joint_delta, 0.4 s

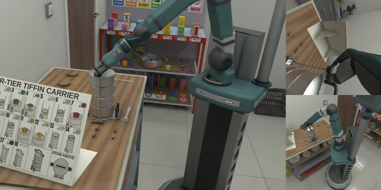R joints 35 9 122 -3 -55, 500 -331 1148, 7 -65 -75, 99 10 1, 13, tips 16 27 124, 15 67 126, 6 43 74. Torso joints 701. Base. Camera 1325 459 1620, -74 -51 -45, -59 80 6

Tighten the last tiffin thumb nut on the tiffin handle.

R505507469558564487t501519494i503480493m500500497
